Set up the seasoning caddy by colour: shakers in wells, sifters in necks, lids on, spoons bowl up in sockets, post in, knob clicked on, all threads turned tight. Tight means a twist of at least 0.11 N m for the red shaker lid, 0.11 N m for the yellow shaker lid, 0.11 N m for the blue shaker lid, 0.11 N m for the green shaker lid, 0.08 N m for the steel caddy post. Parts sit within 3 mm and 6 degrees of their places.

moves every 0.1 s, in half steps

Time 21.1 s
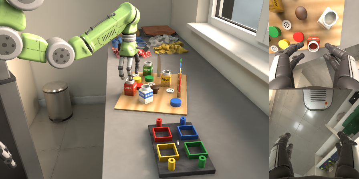C527 R411594333500600500577500564126t518426647i518574647m482574647r482426647e346559366 L491601480500600500466500406058t518537647i518463647m482463647r482537647e429563443

hold
L498498499
hold
hold
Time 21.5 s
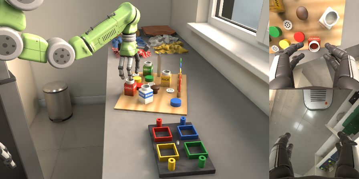C527 R410594333500600500577500564126t518426647i518574647m482574647r482426647e346559366 L491600480500600500466500406058t518537647i518463647m482463647r482537647e429563443

L498498501
L498510501
L498530501
L498544499e493516496
L498548501e490512494
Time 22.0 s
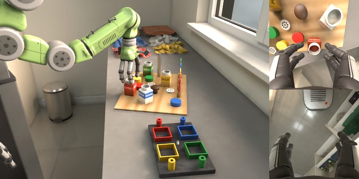C527 R410594333500600500577500564126t518426647i518574647m482574647r482426647e346559366 L491606481500600500466500406058t518537647i518463647m482463647r482537647e428566442

L496542501t500495500i500505500m500505500r500495500
L496530499
L498514501t500495500i500505500m500505500r500495500
L498506501t500495500i500506500m500506500r500494500
